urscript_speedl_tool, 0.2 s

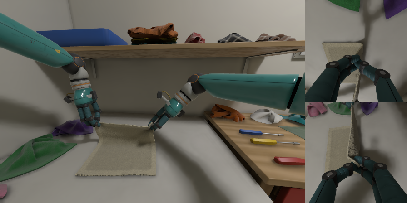R 1 221 368, -66 75 5, 9 2 100, 0, tips 0 -3 143, 12 3 147, -12 0 146. L -235 211 374, 18 98 -2, 8 1 100, 0, tips 0 4 145, 12 0 145, -12 -2 147. Base. Head 3 17. Camera 1085, 0 30 96, 100 0 0

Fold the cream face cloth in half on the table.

speedl(in_tool([-0.029, 0.027, 0.028, 0.00, 0.00, 0.00]), a=5) # right
rq_move(255) # right
set_thumb([0.000, 0.000, 0.000]) # right
set_index([0.000, 0.000, 0.000]) # right
set_middle([0.000, 0.000, 0.000]) # right
speedl(in_tool([0.011, 0.026, 0.048, 0.00, 0.00, 0.00]), a=5) # left
rq_move(255) # left
set_thumb([0.000, 0.000, 0.000]) # left
set_index([0.000, 0.000, 0.000]) # left
set_middle([0.000, 0.000, 0.000]) # left
set_base([0.000, 0.000, 0.00])
set_head([0.00, 0.00])
